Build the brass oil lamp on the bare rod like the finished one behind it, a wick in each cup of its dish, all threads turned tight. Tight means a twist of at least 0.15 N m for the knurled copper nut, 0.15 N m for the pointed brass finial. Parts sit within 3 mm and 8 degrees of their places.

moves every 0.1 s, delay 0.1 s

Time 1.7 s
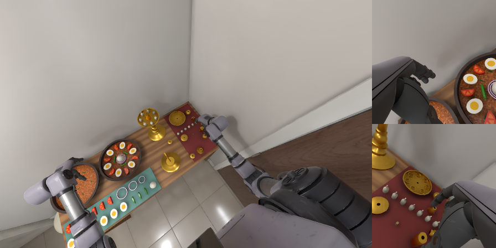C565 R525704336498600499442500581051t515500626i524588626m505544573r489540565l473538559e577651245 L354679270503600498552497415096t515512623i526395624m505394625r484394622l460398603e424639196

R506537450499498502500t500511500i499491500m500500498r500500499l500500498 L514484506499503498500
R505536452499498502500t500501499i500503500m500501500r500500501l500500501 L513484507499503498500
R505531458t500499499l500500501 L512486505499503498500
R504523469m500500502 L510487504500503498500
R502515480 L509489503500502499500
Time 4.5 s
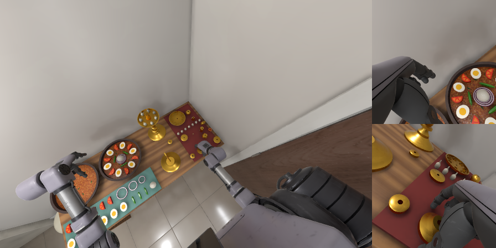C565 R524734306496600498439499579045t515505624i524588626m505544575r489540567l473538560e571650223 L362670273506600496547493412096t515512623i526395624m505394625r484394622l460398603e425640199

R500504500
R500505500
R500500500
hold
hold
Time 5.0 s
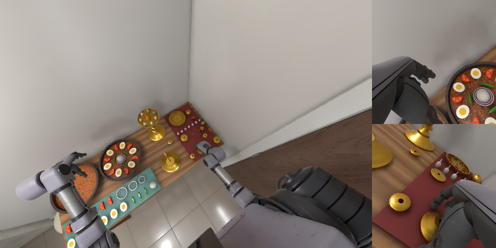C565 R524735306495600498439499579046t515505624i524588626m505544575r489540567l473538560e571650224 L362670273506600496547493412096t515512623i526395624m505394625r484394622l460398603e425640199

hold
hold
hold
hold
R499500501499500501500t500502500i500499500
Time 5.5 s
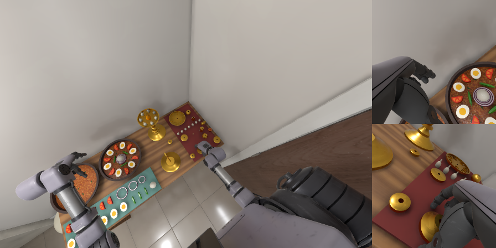C565 R524735306496600498439499580046t515505624i524588626m505544575r489540567l473538560e571650224 L362669273507600496547493412096t515512623i526395624m505394625r484394622l460398603e425640199

R499499502t500504500i500497500m500500499r500500499
R499500502t500513500i499488500m500500497r500500497l500500498
Rt501522499i498479498l500500497
Rt500499500i500501500m500500501r500500501l500500499
R500501500500499500500t500493500i501509500m500500502r500500502l500500501
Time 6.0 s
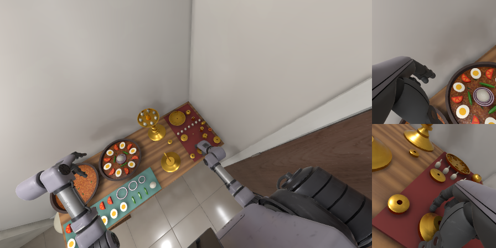C565 R523735307495600497439499579032t515513624i523577626m505544572r489540564l473538558e571650225 L362669273507600496547493412096t515512623i526395624m505394625r484394622l460398603e425640199

Rt500490500i501512500
R500501499500500500500t500492500i500505500
Rt500495500i500501500
Ri500499500
R500500500
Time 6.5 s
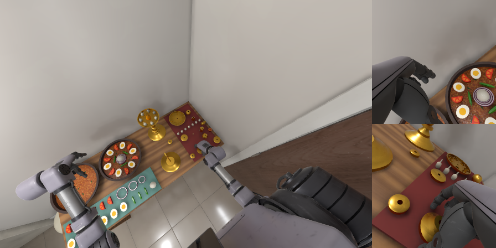C565 R523735307495600497439500579045t515505624i524586626m505544574r489540566l473538559e571650225 L362669273507600496547493412096t515512623i526395624m505394625r484394622l460398603e425640199

Rt500504500i500496500
R500501501i499495500
hold
Rt500499500i500495500
Ri500495500
Ri500495500
R500502500i500495500
Ri500495500
Ri500495500
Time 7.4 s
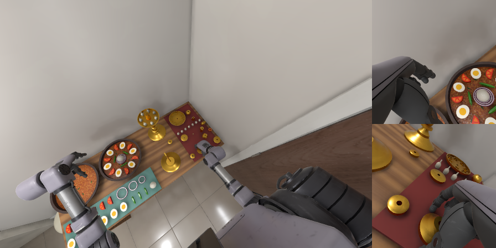C565 R527735308495600497438499578044t515502624i523578626m505544574r489540566l473538559e576651226 L367670271507600496548493412096t515512623i526395624m505394625r484394622l460398603e431640197

R501501499i500495500
Ri500495500
Ri500495500
Ri500494500
hold
Ri500497500
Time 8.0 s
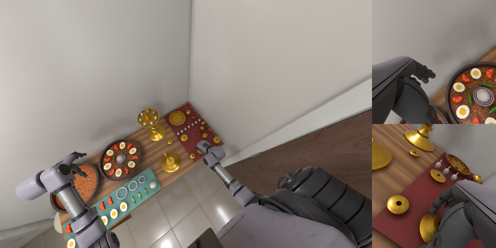C565 R527735308495600497438499578040t515503624i523573626m505544574r489540566l473538559e576651226 L367670271507600496548493412096t515512623i526395624m505394625r484394622l460398603e431640197

Rt500509500i499491498m500500499r500500499
Rt501520500i499482495m500500497r500500497l500500498
R501502499t502529497i498474490
Ri498479492m500500497r500500497l500500497
Rt502529496i498478492m500500497r500500497
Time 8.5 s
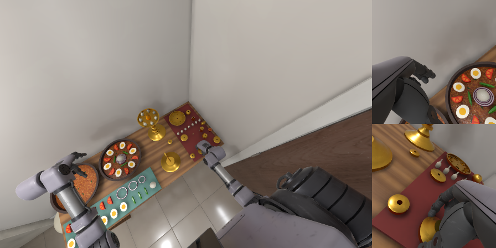C565 R523735307495600496439500579031t515508625i522564624m505544572r489540563l473538557e571650225 L362670273507600496547493412096t515512623i526395624m505394625r484394622l460398603e425640199

Rm500500497l500500498
Rt502529495i498477492m500500497r500500497l500500498
R500500500500500500500t502530494i498477491m500500497r500501497l500500498
Rt501516495i499488496m500500497l500501498
R500496501501500501500t501511497i499491498m500500497r500501497l500501498
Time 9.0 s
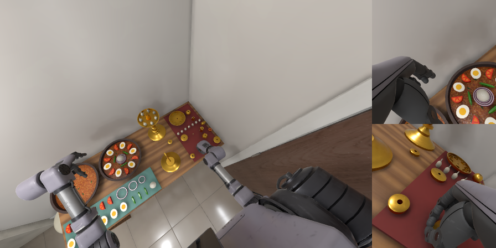C565 R523735307496600496439501579000t516534621i520544617m505544567r488541559l473538554e571650225 L362669273507600496547493412096t515512623i526395624m505394625r484394622l460398603e425640199

R500491500t499492503i501516508m500500508r500499508l500500506
Rt500496503i501514507r500499508l500499506
Rt500498503i501509506
Rt500503501
Rt500506500i500496500
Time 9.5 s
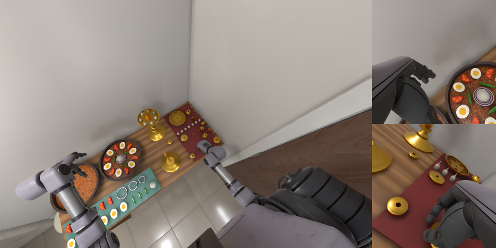C565 R523732307495600497439499579003t515531625i521554626m505544574r489540566l473537559e571650224 L362669273507600496547493412096t515512623i526395624m505394625r484394622l460398603e425640199

Rt500507500i500495500
R500499500t500503500i500500501
R502492501t500498500i501509500
R505484502t500493500i501514501
R515482510500499500500t500490500i502516500
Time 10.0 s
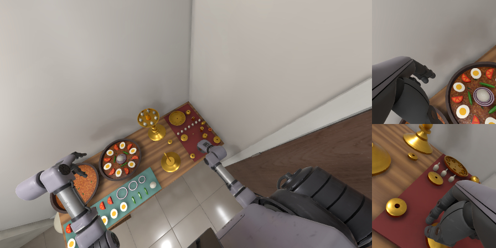C565 R524729308495600497439499579003t515533624i521558626m505544574r489540566l473537559e573649223 L362669273507600496547493412096t515512623i526395624m505394625r484394622l460398603e425640199

R527485519t500488500i501513500
R528490521500500499500t500488500i501511499
R519495516t500488500i501510500
R508498508501501500500t500488500i501511500
Rt500488500i501511500
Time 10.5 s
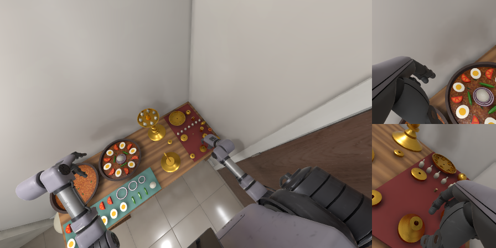C565 R535724316495600497439500579027t515518624i523575626m505544574r489540566l473537559e584648230 L362669273507600496547493412096t515512623i526395624m505394625r484394622l460398603e425640199

Rt500488500i501511500
Rt500488500i501511500
Rt500491500i501509500
hold
hold
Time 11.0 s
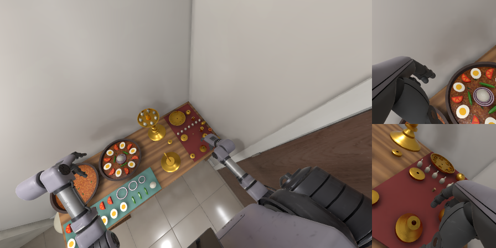C565 R535724316495600498439499579053t515500625i525593626m505544574r489540566l473537559e585648230 L362669273507600496547493412096t515512623i526395624m505394625r484394622l460398603e425640199

hold
hold
R494509495t500503500i500497500
R489518490t500504500i500496500
R489521490t500504500
R494519494t500504500i500496500
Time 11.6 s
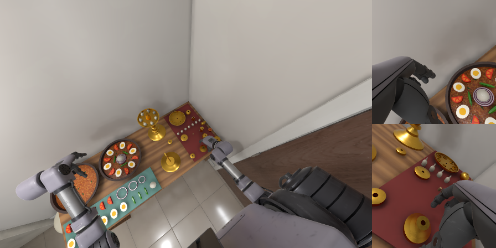C565 R532729313495600498439499579049t515503625i524590626m505544574r489540566l473537559e581649229 L362669273506600496547493412096t515512623i526395624m505394625r484394622l460398603e425640199

R498515498t500504500i500496500
R499510499t500506500i500494500m500500499
R499504500t500499500i500500499m500499500
R500501500t500501500i500499500
Ri500501500
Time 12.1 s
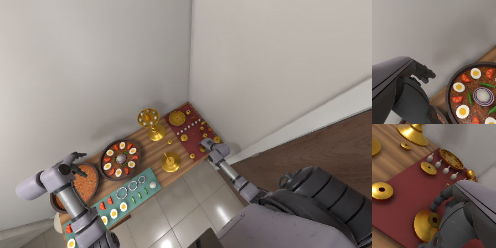C565 R531735312495600498439499579043t515507625i524585625m505543574r489540566l473537559e577650229 L362670273506600496547493412096t515512623i526395624m505394625r484394622l460398603e425640199

hold
Rt500500499i500498500m500501500
Rt500503500i500495500
R500501500499500500500t500504500
Rt500505500i500495500
Ri500495500
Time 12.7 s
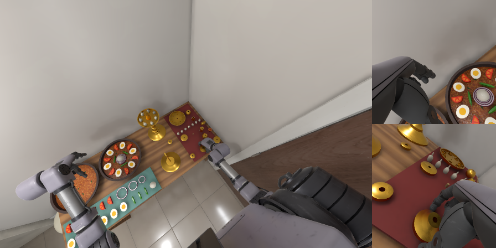C565 R531735312496600497439500579039t515509624i524581626m505544574r489540566l473537559e577650229 L362670273507600496547493412096t515512623i526395624m505394625r484394622l460398603e425640199

Rt500503500i500495500
Rt500504500i500495500
Ri500495500
Rt500499500i500498500
R500502499t500509500i499490499m500500499r500500499l500500499
Rt501519498i498481496m500500497r500500497l500500498
Rt502529495i498473493l500500497
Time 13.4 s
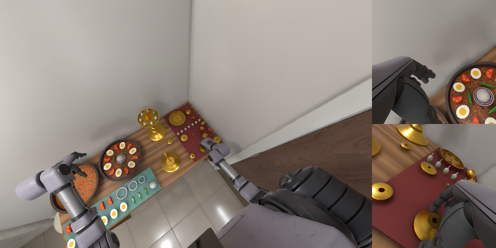C565 R535735313495600497438500579033t515512624i523576626m505544574r489540565l473537559e583650230 L367670271507600496548493412096t515512623i526395624m505394625r484394622l460398603e431640197

Rm500500497r500500497
Rt503530494i498473492m500500497r500500497l500500498
Rm500500497l500500498
R500500500m500500497r500500497l500500498
hold
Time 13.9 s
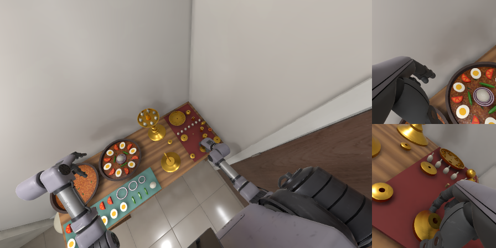C565 R535735312496600496438500579031t513514624i523575626m505544569r489540560l473537555e582650230 L367670271507600496548493412096t515512623i526395624m505394625r484394622l460398603e431640197

R501497500i498472492m500500497r500501497l500501498
R501486500
R499473501
R495456506501499500500t506529494m500500497r500501498l500501498
R492443510501498500500
